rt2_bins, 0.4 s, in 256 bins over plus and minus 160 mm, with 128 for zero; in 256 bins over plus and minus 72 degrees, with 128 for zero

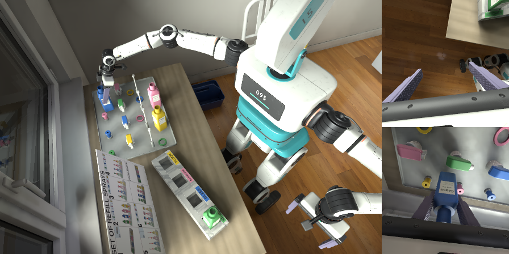R 565 -664 120, 37 -10 -93, 25 97 0, 54. L 300 409 253, 0 0 -100, 0 -100 0, 128. Base. Camera 717 356 1168, -32 -46 -83, -80 60 -2

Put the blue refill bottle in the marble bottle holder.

0 128 131 199 128 128 128 168 128 128 128 128 128 128 0 128 128 128
